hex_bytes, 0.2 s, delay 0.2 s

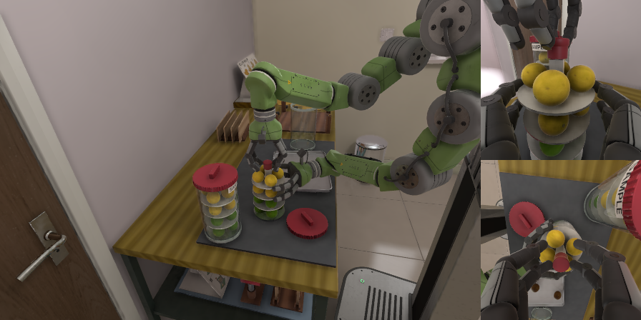R 47 423 702, 1 100 -1, -99 1 16, 39, tips 18 -27 147, 18 28 147, -18 21 144, -18 -21 144. L 49 505 725, -95 3 -31, -31 0 95, 100, tips 18 52 147, 18 -64 145, -18 -71 147, -18 71 147. Base. Camera 632, -4 50 87, 100 8 0

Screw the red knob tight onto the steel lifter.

7DE7A28038197FC2EAB0A80080080080080080080082F80F8007D7811800800800800800800534800800800800800800800800800800800800800800800
